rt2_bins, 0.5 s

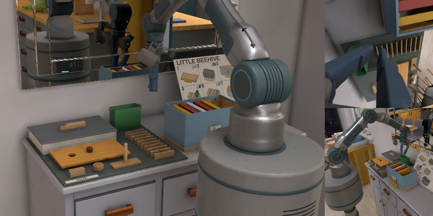R 660 -27 191, -14 6 -99, -88 45 15, 14. Base. Camera -911 869 748, 81 -48 -33, -50 -86 3

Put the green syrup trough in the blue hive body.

0 160 171 111 120 110 196 215 128 128 128
